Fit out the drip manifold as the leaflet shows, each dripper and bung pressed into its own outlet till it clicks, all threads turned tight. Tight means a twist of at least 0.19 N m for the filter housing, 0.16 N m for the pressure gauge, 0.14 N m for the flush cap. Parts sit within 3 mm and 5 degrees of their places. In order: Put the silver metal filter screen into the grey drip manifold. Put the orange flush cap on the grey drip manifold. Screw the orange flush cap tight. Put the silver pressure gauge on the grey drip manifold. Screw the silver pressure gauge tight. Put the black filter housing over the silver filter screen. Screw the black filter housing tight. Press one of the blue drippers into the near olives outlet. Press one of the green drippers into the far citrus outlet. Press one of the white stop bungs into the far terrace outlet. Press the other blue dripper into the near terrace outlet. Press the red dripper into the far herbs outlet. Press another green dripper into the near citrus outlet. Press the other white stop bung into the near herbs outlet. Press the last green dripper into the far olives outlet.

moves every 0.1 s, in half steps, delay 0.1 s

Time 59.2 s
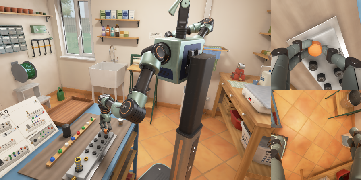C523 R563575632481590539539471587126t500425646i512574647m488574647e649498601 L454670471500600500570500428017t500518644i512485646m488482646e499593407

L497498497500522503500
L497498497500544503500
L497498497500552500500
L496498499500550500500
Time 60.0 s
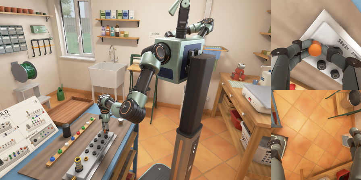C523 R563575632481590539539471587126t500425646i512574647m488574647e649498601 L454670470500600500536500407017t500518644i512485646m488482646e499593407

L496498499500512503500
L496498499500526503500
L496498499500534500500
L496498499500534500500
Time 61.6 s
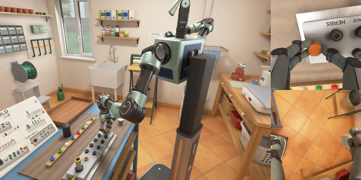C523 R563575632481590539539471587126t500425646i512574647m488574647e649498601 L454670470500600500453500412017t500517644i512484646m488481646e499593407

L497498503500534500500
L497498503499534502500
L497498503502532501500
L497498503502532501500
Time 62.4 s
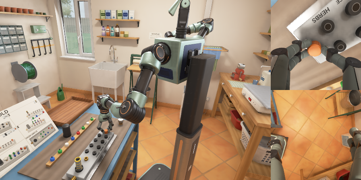C523 R563575632481590539539471587126t500425646i512574647m488574647e649498601 L454670470500600500416500445017t500517643i512484646m488481647e499593408

L499496504502532501500
L499498504502534501500
L499498504502534501500
L499496504500534500500
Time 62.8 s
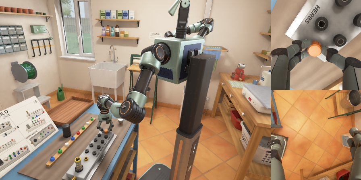C523 R563575632481590539539470587126t500425646i512574647m488574647e649498601 L453670470500600500406500467017t500517643i512484646m488481647e499593407

L499496504500534500500
L499498504502532501500
L499498504502532501500
L502496504500532503500
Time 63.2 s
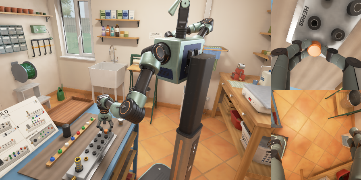C523 R563575632481590539539470587126t500425646i512574647m488574647e649498601 L453670470500600500400500491017t500517643i512484646m488481647e499593408

L502496504500534503500
L502498504502532501500
L502498504502520501500
hold
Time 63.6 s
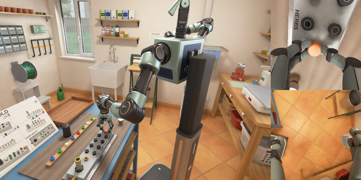C523 R563575632481590539539470587126t500425646i512574647m488574647e649498601 L453670470500600500401500514017t500517643i512484646m488481647e499593408

L503498500500498500500
hold
hold
hold
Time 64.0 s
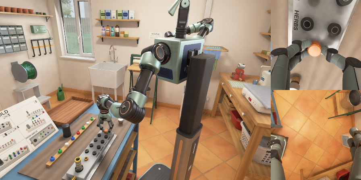C523 R563575632481590539539471587126t500425646i512574647m488574647e649498601 L453670470500600500401500514017t500517643i512484646m488481647e499593408

hold
L503498500502518501500
L502498501502536501500
L502498501500542500500
L503498500500540500500
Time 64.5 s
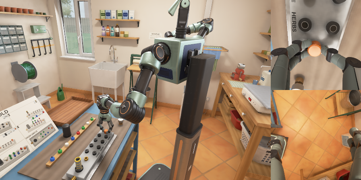C523 R563575632481590539539470587126t500425646i512574647m488574647e649498601 L453670470500600500403500525017t500517643i512484646m488481647e499593407

L503498500500526500500
hold
hold
Lt500484493i500512496m500512496
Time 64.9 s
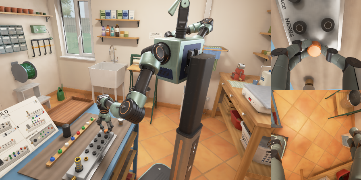C523 R563575632481590539539471587126t500425646i512574647m488574647e649498601 L453670470500600500410500543017t500517643i512484646m488481647e499593408

Lt500494498i500504499m500504499
Lt500501500i500499500m500499500
Lt500502500i500498500m500498500
Lt500503500i500497500m500497500
Li500497500m500497500
Lt500502500
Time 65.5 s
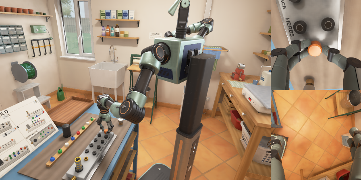C523 R563575632481590539539471587126t500425646i512574647m488574647e649498601 L453670470500600500410500543023t500520644i512481646m488479647e499593408

hold
L501494498i500497500m500498500
L501476498t500502501i500497500
L505460504502494504500t500505501i500494500m500496500
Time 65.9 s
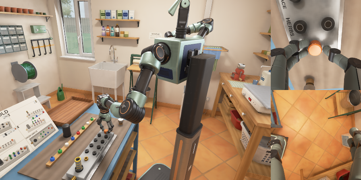C523 R563575632481590539539471587126t500425646i512574647m488574647e649498601 L453669471500600500410500543028t500522644i512478646m488476647e499593407

L516462521506470508500t500512501i500489500m500491500
L530474542514444511500
L537486553518424512500
L537490553522414511500
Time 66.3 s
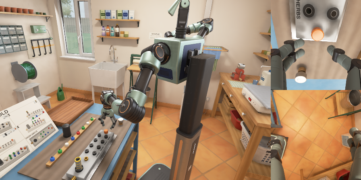C523 R563575632481590539539470587126t500425646i512574647m488574647e649498601 L457662477493600506402492516047t500533645i512468647m488468647e499590405

L534494551522410505500
L534496551521406499500
L531498551518404491500
L531498551516404487500
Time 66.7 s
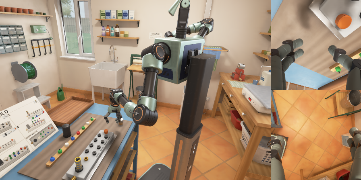C523 R563575632481590539539471587126t500425646i512574647m488574647e649498601 L464661488484598513413492451050t500534645i512467647m488467647e514601412

L529500552508406484500
L531500554504408480500
L531502554498412477500
L533504555493414477500
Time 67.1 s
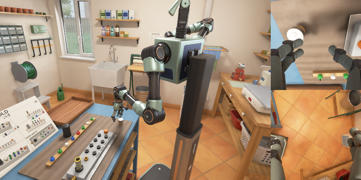C523 R563575632481590539539471587126t500425646i512574647m488574647e649498601 L471662499489599509464504407050t500534645i512467646m488467647e528612432

L528506548492434481500
L522506539493452487500
L512504520495476493500
L506500505
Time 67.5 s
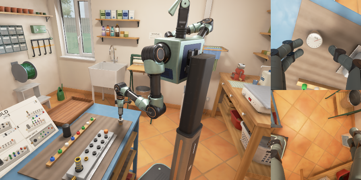C523 R563575632481590539539471587126t500425646i512574647m488574647e649498601 L476663509500600500508500400050t500534645i512467646m488467647e534616454

hold
hold
hold
hold
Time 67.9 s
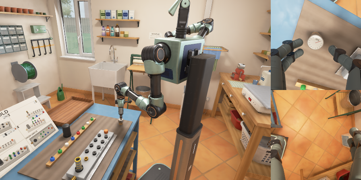C523 R563575632481590539539471587126t500425646i512574647m488574647e650498601 L477663509500600500509500400050t500534645i512467646m488467647e535616457

L497500497
L495500496
hold
hold
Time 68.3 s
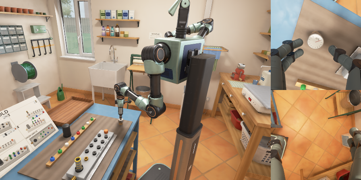C523 R563575632481590539539471587126t500425646i512574647m488574647e649498601 L476663509500600500509500400050t500534645i512467646m488467647e534617456

hold
hold
L503514500500498500500
L503530500
L503538500
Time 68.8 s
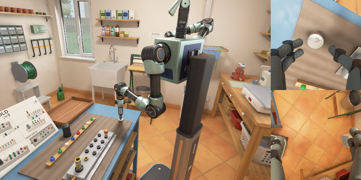C523 R563575632481590539539471587126t500425646i512574647m488574647e650498601 L476664509500600500509500400050t500534645i512467646m488467647e534617456

L501536498m500501499
L501526498t500497500i500503500m500504499
L500518497t500498500i500502500m500502500
Lt500496500i500504500m500504500
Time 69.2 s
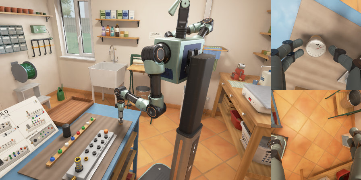C523 R563575632481590539539471587126t500425646i512574647m488574647e650498601 L476672510500600500510500400049t500534645i512467647m488468646e535616456

L500502497t500500501i500501500m500499500
Lm500499500
Lt500495500i500505500m500505500
Lm500505500
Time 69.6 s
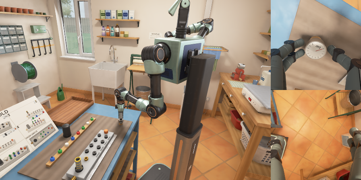C523 R563575632481590539539471587126t500425646i512574647m488574647e650498601 L476673510500600500510500400045t500532646i512470647m488469646e535616455

Lt500494500i500505500
Lt500499500i500505500m500501500
Li500505500m500499500
Lt500496499i500502500m500503500
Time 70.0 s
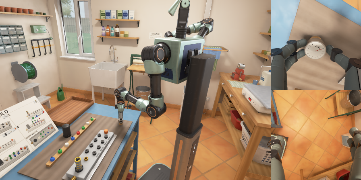C523 R563575632481590539539471587126t500425646i512574647m488574647e650498601 L476673510500600500510500400037t500528646i512475647m488473647e535616455

Lt500490497i500505498m500507498
Lt500488497i500505498m500508498
Lt500490497i500506498m500507498
Lt500490497i500507498
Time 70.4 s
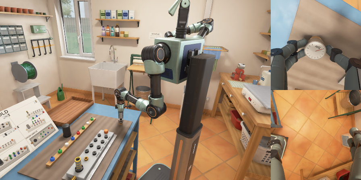C523 R563575632481590539539471587126t500425646i512574647m488574647e650498601 L476673510500600500510500400035t500526645i512475646m488474646e535616455

Lm500508498
hold
Lt500490497
Li500508498
Lt500489497m500509498
L501496498
hold
Li500509498
Lt500488497m500510498
hold
L500496497
L497478497503500500500t500487496
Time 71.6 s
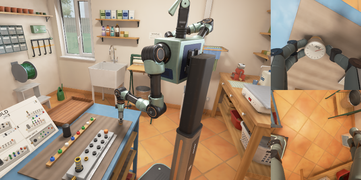C523 R563575632481590539539471587126t500425646i512574647m488574647e650498601 L476673510500600500510500400034t500526645i512475646m488474647e535616456

L488458498506500505500i500510497
L464454499519500518500m500511497
L440462500531500528500
L426466502538500536500
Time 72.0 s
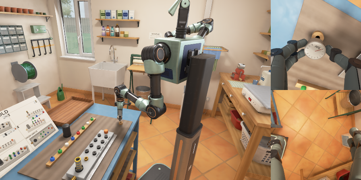C523 R563575632481590539539471587126t500425646i512574647m488574647e650498601 L473666510494600506510507401034t500526645i512476646m488474647e534616452

L421466502540500540500
L407466507534498538500
L396466511526498534500
L397472512512498523500
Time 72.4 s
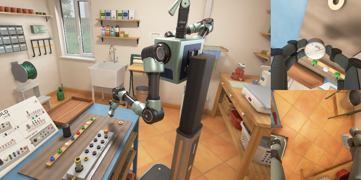C523 R563575632481590539539471587126t500425646i512574647m488574647e650498601 L455659512469590531504534406034t500526645i512476646m488474646e526613434

L409480511501498514500
L428488509496498505500
L449496505496498502500
L474498500
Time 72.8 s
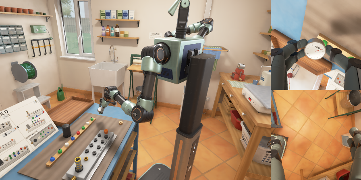C523 R563575632481590539539471587126t500425646i512574647m488574647e649498601 L435655515458584534501539408034t500526645i512476646m488474646e511612434

L494498498499500502500
hold
hold
hold
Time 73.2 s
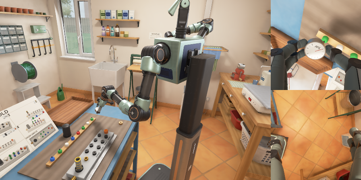C523 R563575632481590539539471587126t500425646i512574647m488574647e650498601 L432655515458584533501537407034t500526645i512476646m488474646e509612436

hold
hold
L501500498
hold
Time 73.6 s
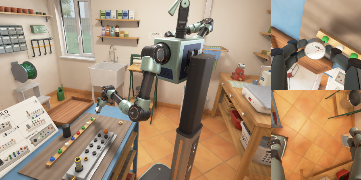C523 R563575632481590539539471587126t500425646i512574647m488574647e650498601 L432655515458584533501537407034t500526645i512476646m488474646e509612436

hold
hold
hold
B500501504
B500506514
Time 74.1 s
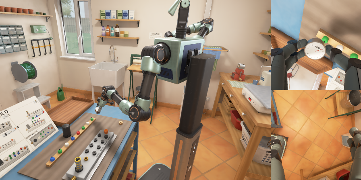C523 R563575632481590539539471587126t500425646i512574647m488574647e650498601 L432655515458584533501537407034t500526645i512476646m488474646e509612436

B499512529
B498517544
B497522557
B496526567
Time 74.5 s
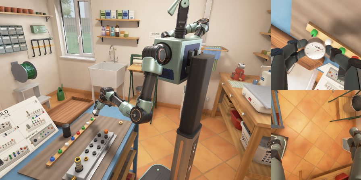C523 R550575628478590537532471590126t500425646i512574647m488574647e638498603 L428655501455584529509537407034t500526645i512476646m488474646e511612428

B496528572
B496527571
B496527570
B496525566
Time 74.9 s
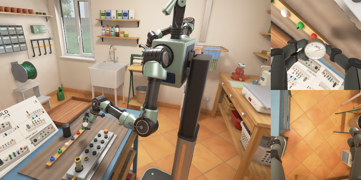C523 R516575608471590532513470595126t500425646i512574647m488574647e608498603 L422656460450584520527537411034t500526645i512476646m488474646e519612406

B497521556
B498516542
B499511529
B500505513
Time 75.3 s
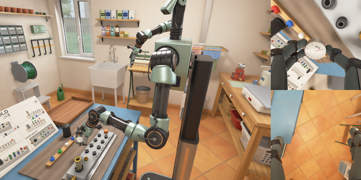C523 R492575588466590527497470595126t500425646i512574647m488574647e583498599 L425656426448584512542537417034t500526645i512476646m488474646e529612389

hold
hold
hold
hold
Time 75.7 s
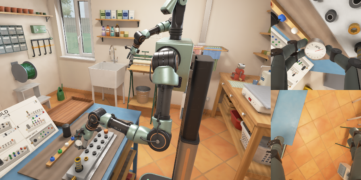C523 R489575586465590526495470595126t500425646i512574647m488574647e580498598 L425655422447584510544537418034t500526645i512476646m488474646e530612387

L501498496
hold
hold
hold
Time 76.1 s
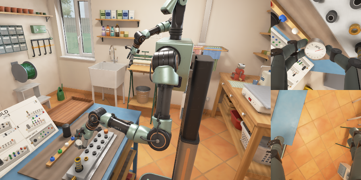C523 R489575586465590526495471595126t500425646i512574647m488574647e580498598 L425655422447584510544537418034t500526645i512476646m488474646e530612387

hold
L513494490518470500500
L524492481537438496500
L527496476543424489500
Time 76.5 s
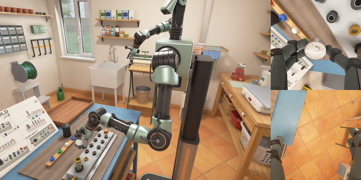C523 R489575586465590526495471595126t500425646i512574647m488574647e580498598 L426655422447584510550541423034t500526645i512476646m488474646e531612386

L523498478542424483500
L520498482537426476500
L515498484532428470500
L514500486528430466500
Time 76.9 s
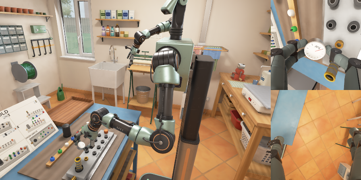C523 R489575586465590526495470595126t500425646i512574647m488574647e580498598 L431655418452587507584548475034t500526645i512476646m488474646e531610381

L514500486520432462500
L514502486514436460500
L514502486510440459500
L515502484504442460500
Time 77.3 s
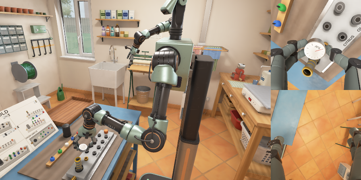C523 R489575586465590526495471595126t500425646i512574647m488574647e580498598 L434655415475597503593524527034t500526645i512476646m488474646e522610383

L514502486500450462500
L510502490499468476500
hold
hold
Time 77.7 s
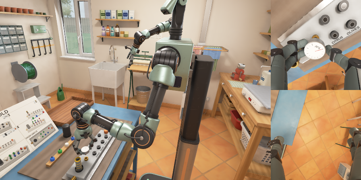C523 R488575586465590526495471595126t500425646i512574647m488574647e580498598 L437656412499600500581500558034t500526645i512476646m488474646e512609386

L501496498500500500500
hold
hold
L499510502499502502500
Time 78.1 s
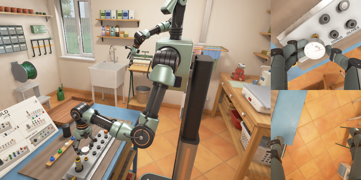C523 R489575586465590526495471595126t500425646i512574647m488574647e580498598 L437656412500600500581500559034t500526645i512476646m488474646e512609387

L497522503
L500526503
L503524500
L503518497
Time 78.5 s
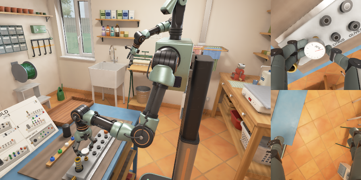C523 R489575586465590526495471595126t500425646i512574647m488574647e580498598 L436660413499600499581501559034t500526645i512476646m488474646e512610389

L501512498
L501508498
L503506500
hold
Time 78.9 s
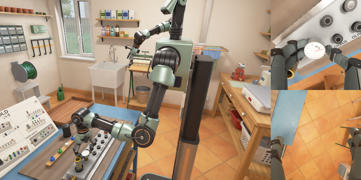C523 R489575586465590526495471595126t500425646i512574647m488574647e580498598 L437664412499600499581501559034t500526645i512476646m488474646e513611390

hold
L501500498501546498500t500485496i500511497m500513497
L501498498501592498500t500484495i500512497m500513496
L501498498501610498500
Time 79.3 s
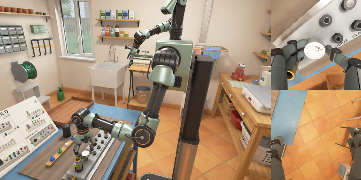C523 R489575586465590526495471595126t500425646i512574647m488574647e580498598 L437664412500600500588501548034t500526645i512476646m488474646e513611390

L501500498500612500500m500513496
L500498497502616501500
L500498497502616501500
L498500499500614500500
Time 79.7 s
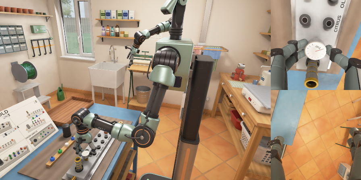C523 R489575586465590526495471595126t500425646i512574647m488574647e580498598 L437664412500600500595500469034t500526645i512476646m488475646e513610389

L498498499500614500500
L497498497500612500500
L497500497500604500500t500488497i500508498m500509498
L497500500500568503500t500496499i500503499m500503499
